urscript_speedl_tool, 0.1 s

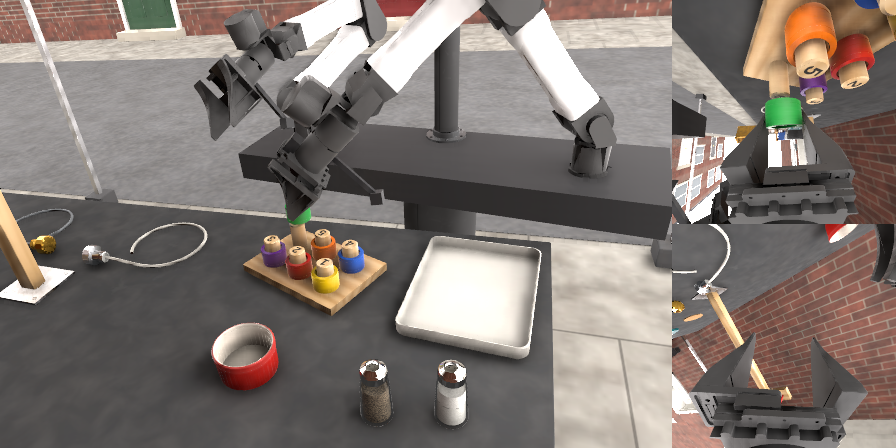R -242 318 914, -48 28 -83, 67 -49 -55, 75. L -118 447 811, -71 70 12, -16 0 -99, 44. Camera 544, -5 51 86, 99 10 0

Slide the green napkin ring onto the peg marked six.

speedl(in_tool([0.000, 0.000, 0.000, 0.00, 0.00, 0.00]), a=5) # right
rq_move(0) # right
speedl(in_tool([-0.005, -0.004, 0.008, 0.00, -0.03, 0.04]), a=5) # left
rq_move(139) # left
